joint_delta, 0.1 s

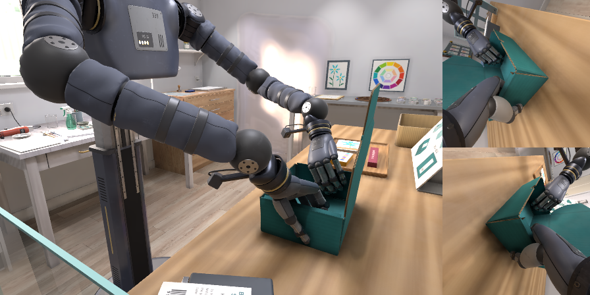R joints 60 30 -89 64 100 -29 -85, 632 -118 874, 48 -4 -88, -4 100 -7, 3, tips 15 42 123, 22 60 125, 4 61 125, -12 60 122, -28 59 109. L joints 44 29 -61 70 72 -41 -75, 623 119 878, 47 7 -88, -3 100 6, 3, tips 16 -41 122, 23 -59 124, 4 -60 125, -12 -59 121, -27 -59 110. Torso joints 836. Base. Camera 755 -584 1195, -54 79 -29, 83 56 -2

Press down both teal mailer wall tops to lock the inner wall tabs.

R498507458531405586560497t506534479i498480492m500490495r501495498l501499500 L473504487521408568528497t504469483i498517493m500509496r500504498l500501500 B500500500
